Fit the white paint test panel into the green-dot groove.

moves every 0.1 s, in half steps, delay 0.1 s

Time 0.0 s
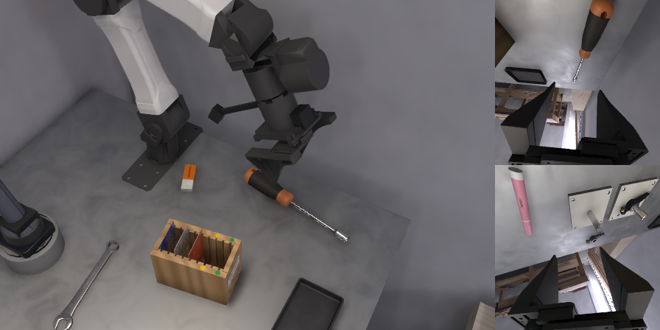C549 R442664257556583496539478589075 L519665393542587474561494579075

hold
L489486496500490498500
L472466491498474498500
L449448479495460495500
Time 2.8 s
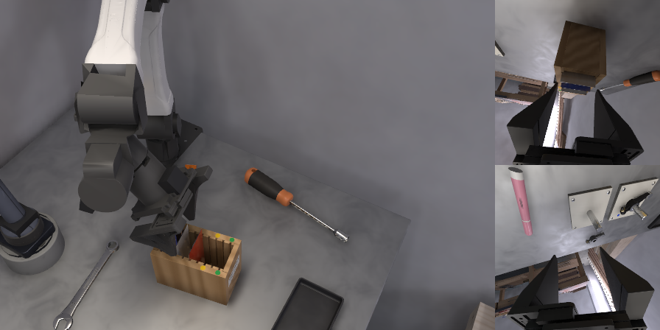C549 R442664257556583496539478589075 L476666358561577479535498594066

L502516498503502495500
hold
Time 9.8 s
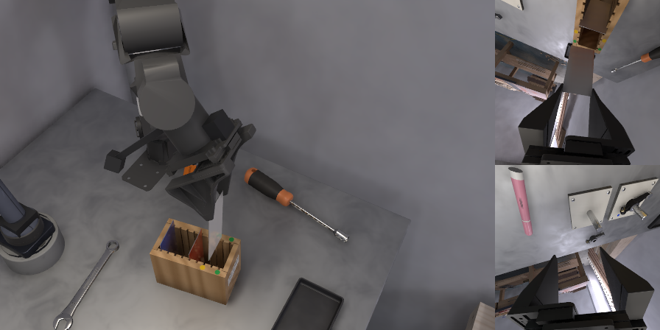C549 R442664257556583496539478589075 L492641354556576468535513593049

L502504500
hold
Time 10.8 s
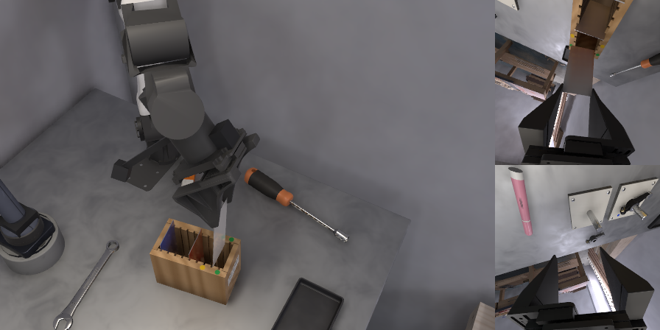C549 R442664257556583496539478589075 L492646355556576468534515593049

L515500503
L519494494499500496500
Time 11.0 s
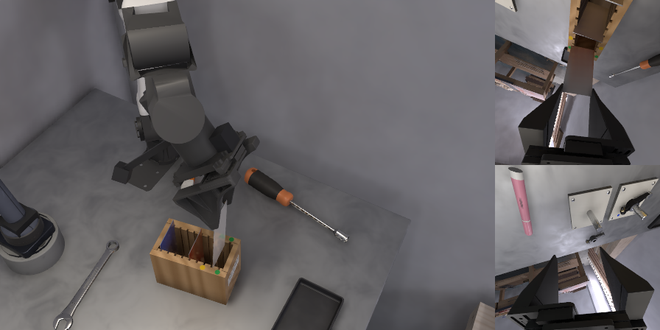C549 R442664257556583496539478589075 L493647355556576468533514593049

L521492492
L523492490499500496500
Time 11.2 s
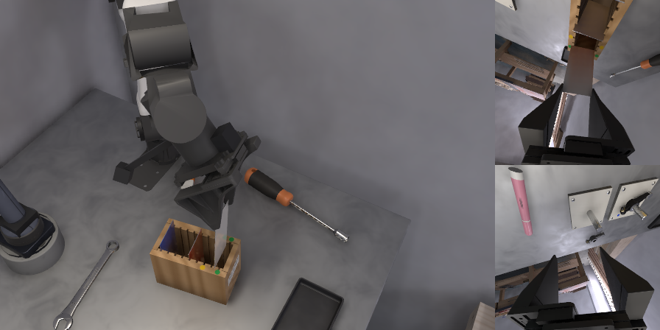C549 R442664257556583496539478589075 L493647355557576468533514593049

L521492492499500496500
L521492492
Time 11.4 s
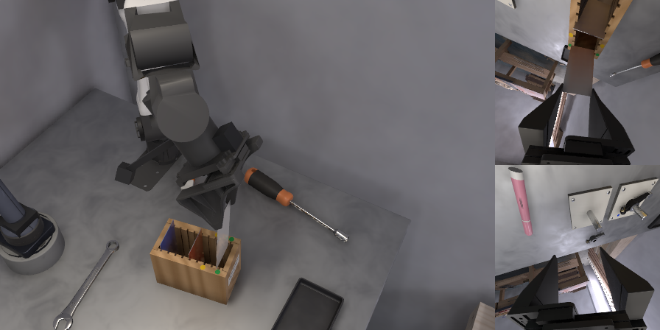C549 R442664257556583496539478589075 L494647355557576468533514593049

L521490492
L519490490497500496500
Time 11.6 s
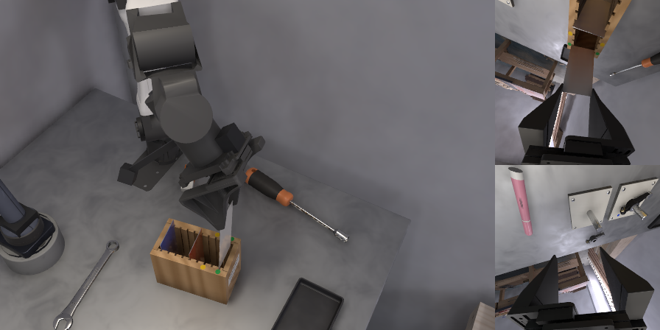C549 R442664257556583496539478589075 L495647355557576469533514593049

L519490490
hold
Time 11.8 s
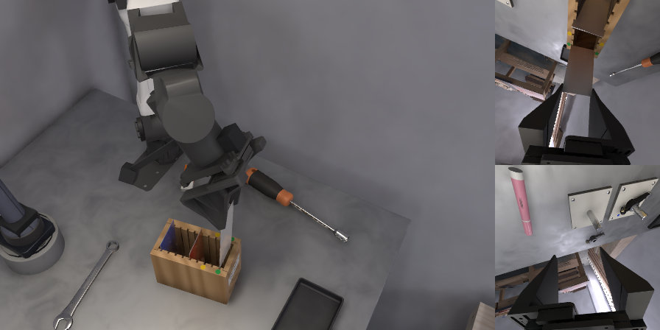C549 R442664257556583496539478589075 L495647355557576469533514593049

hold
L509492496501494494500
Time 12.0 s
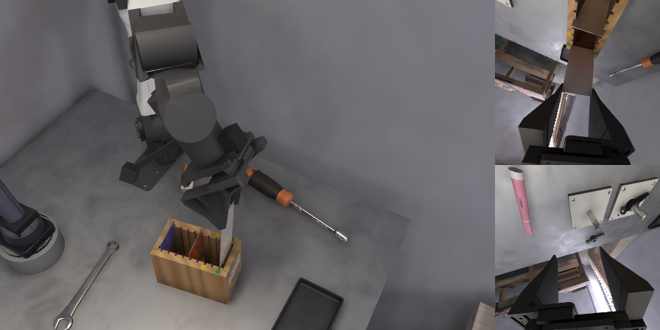C549 R442664257556583496539478589075 L495647355557576469533514593049

L503496504507492493500
L501498504511492492500
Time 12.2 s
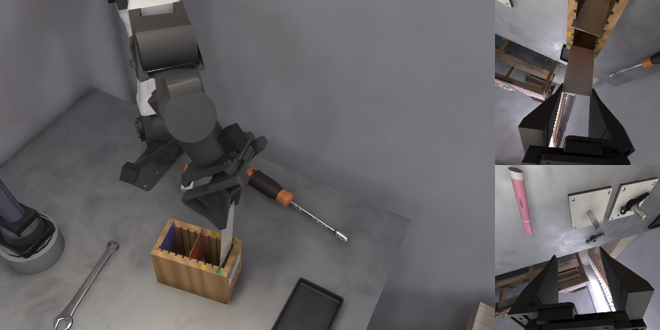C549 R442664257556583496539478589075 L495647355556576469533514593049

L502500502513492492500
L504500501517494491500
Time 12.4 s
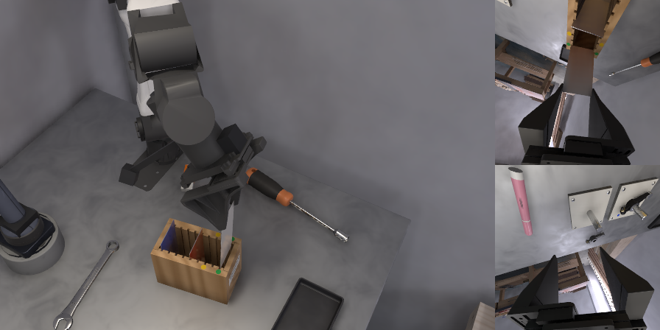C549 R442664257556583496539478589075 L495647355557576470533512594049

L504502501517494491500
L506504499519494490500
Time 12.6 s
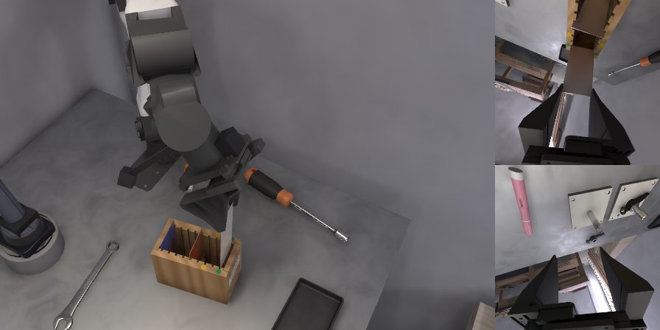C549 R442664257556583496539478589075 L494648354558576472532510594049

L506506499520496488500
L503506495520496488500
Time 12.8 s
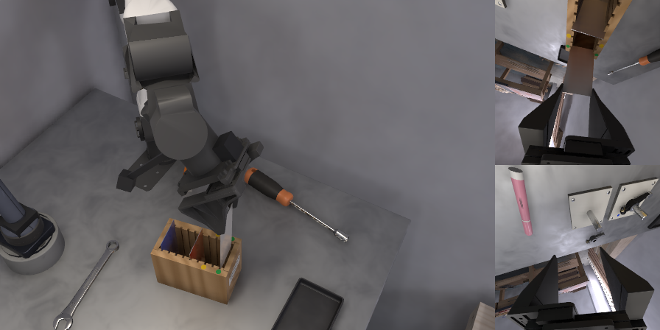C549 R442664257556583496539478589075 L494648354559577474532507594049

L501504492519498490500
L501502492
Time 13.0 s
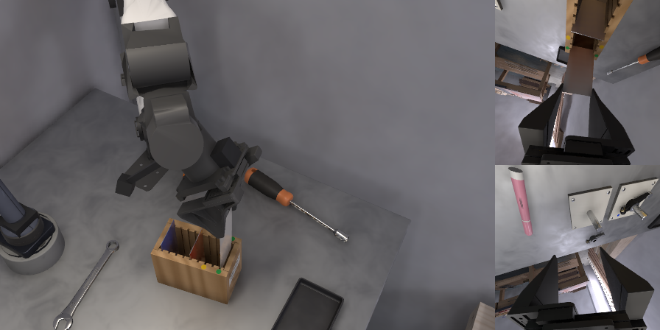C549 R442664257556583496539478589075 L494649353560577477532503595049

L501498494509498494500
L501494496
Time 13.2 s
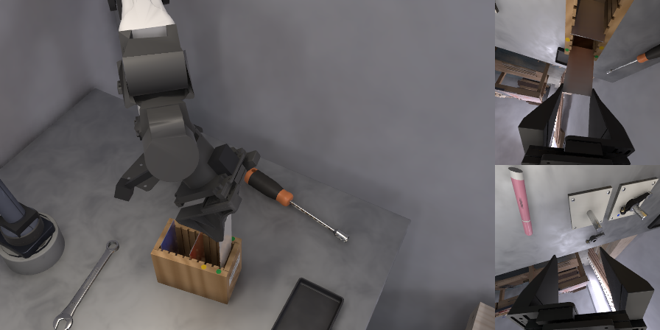C549 R442664257556583496539478589075 L494650352561577479533500595049

hold
hold
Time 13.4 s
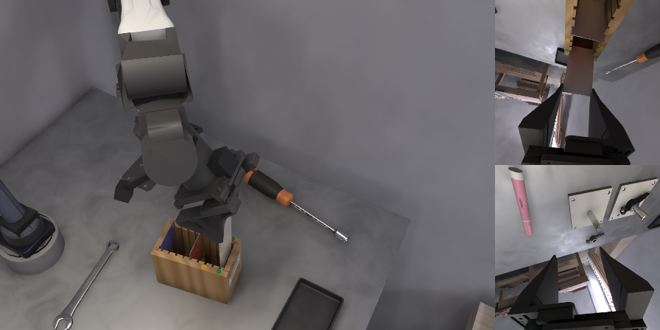C549 R442664257556583496539478589075 L494650352561577480532499595049

L504522489501502494500
L507550482501504494500
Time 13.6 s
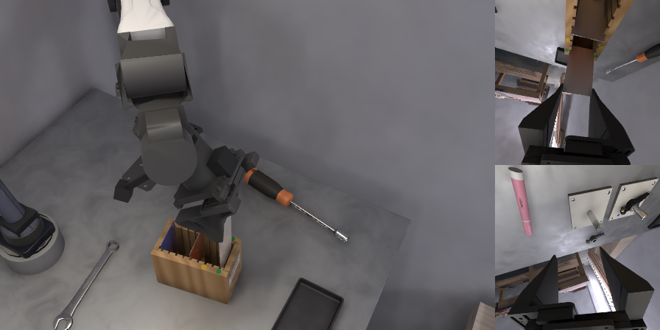C549 R442664257556583496539478589075 L494650352561577480532499595049

L507564480497504492500
L505574483495504493500
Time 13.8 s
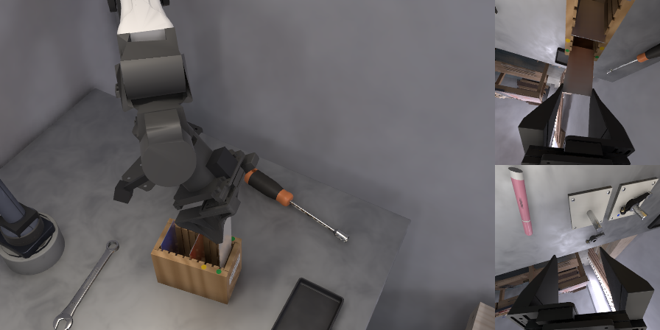C549 R442664257556583496539478589075 L494651352561576480533498594049

L505580483497502494500
L505578485499502494500
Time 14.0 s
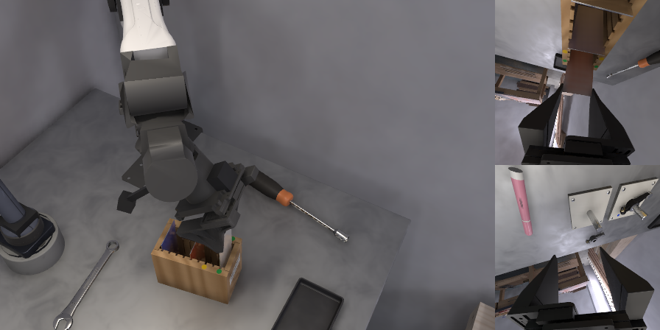C549 R442664257556583496539478589075 L494657352561577481533497594049

L502574489501502496500
L501568496506502497500
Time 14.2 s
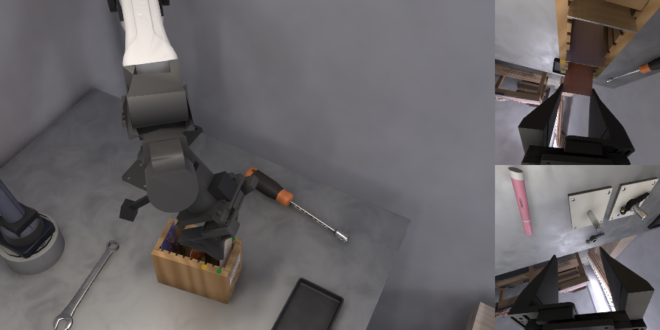C549 R442664257556583496539478589075 L494662352561576480533497594049

L500554500506502499500
L500536502506502499500
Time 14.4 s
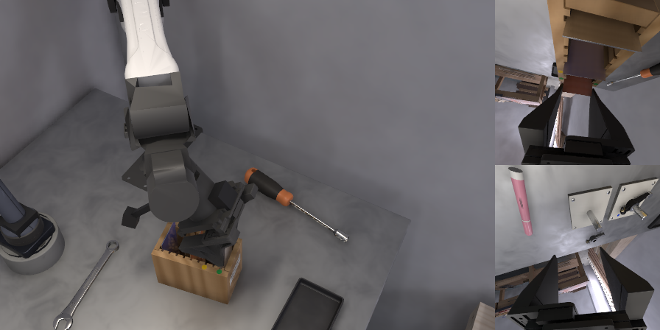C549 R442664257556583496539478589075 L494666351562576481533497594049

L499526504
hold
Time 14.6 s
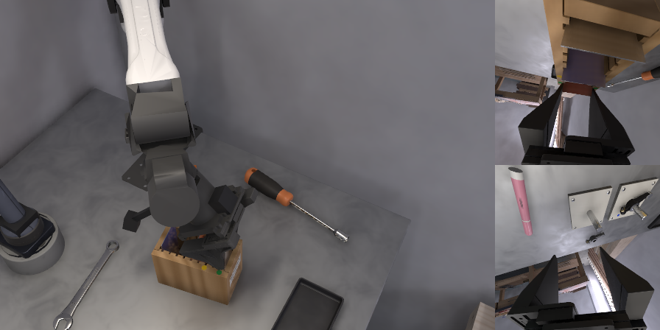C549 R442664257556583496539478589075 L494667351562576481534497594049

hold
L500518502506502499515
L502516500
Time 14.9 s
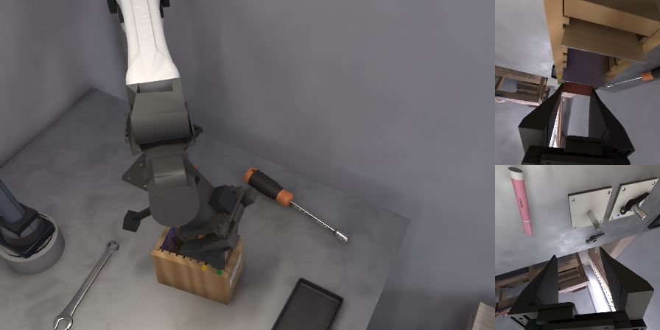C549 R442664257556583496539478589075 L494667351562576481534497594049

L501514504508502499500
L499508508
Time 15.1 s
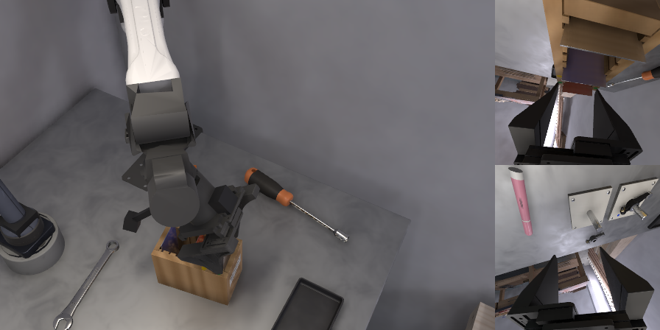C549 R442664257556583496539478589075 L494667351562576481533497594064

L498476513
L498440521
L492410534506500499500
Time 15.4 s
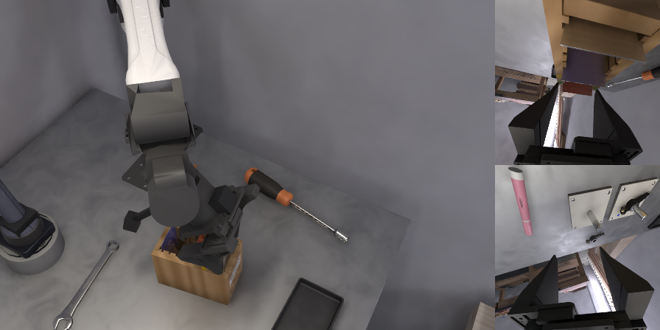C549 R442664257556583496539478589075 L494667351562576481534497594064

L488388547502498500500
L480396569500496498500
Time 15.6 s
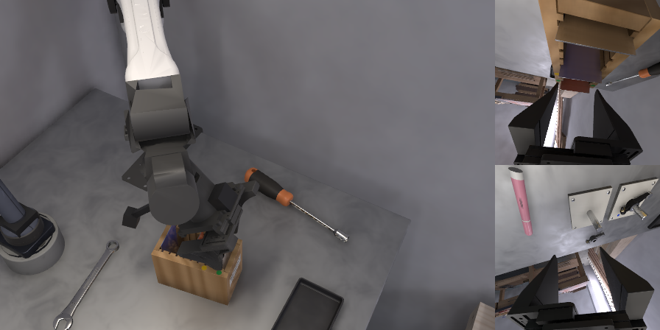C549 R442664257556583496539478589075 L494665352561577482534495594064

L472416591
L471430583500498498500
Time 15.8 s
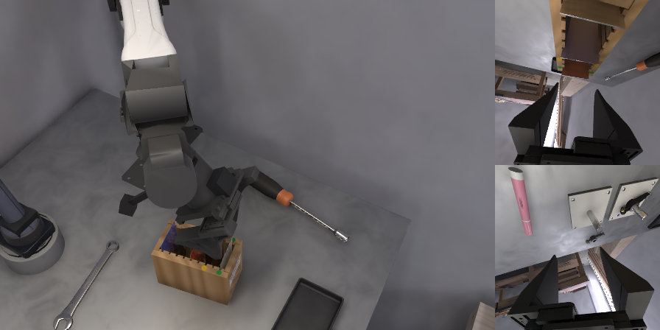C549 R442664257556583496539478589075 L493657354562576481533496594064

L475438562498500498500
L483452538495500497500
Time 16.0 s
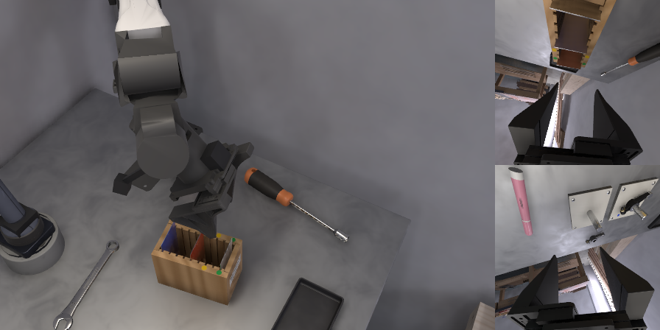C549 R442664257556583496539478589075 L491652359562576480533498594064

hold
hold
